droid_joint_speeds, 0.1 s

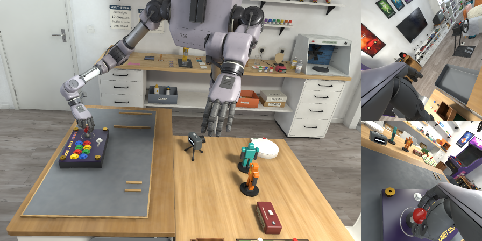R joints -4 43 74 82 -75 -97, 331 -479 979, 1 -1 -100, 25 97 -1, 38, tips 15 20 125, 23 73 125, 5 73 125, -11 40 66, -27 38 60. L joints 40 -3 105 -3 -108 -1, 590 255 1362, 0 0 -100, -100 0 0, 96, tips 15 12 123, 26 -105 124, 5 -106 125, -16 -106 122, -40 -102 103. Torso joints 747. Base. Camera 1241 411 1723, -81 -32 -48, -40 91 7

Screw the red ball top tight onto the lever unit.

[0.78, -0.47, -0.66, -1.20, -1.33, -1.77, 0.60, 0.000, 0.000, 0.000, 0.000, 0.000, 0.000, 0.000, 0.000, 0.000, 0.000, 0.000, 0.000, 0.000, 0.000, 0.000, -0.01, 0.00, 0.01, 0.00, -0.01, 0.00, 0.00, 0.000, 0.000, 0.000, 0.000, 0.000, 0.000, 0.000, 0.000, 0.000, 0.000, 0.000, 0.000, 0.000, 0.000, 0.000, 0.000, 0.000, 0.000, 0.00]
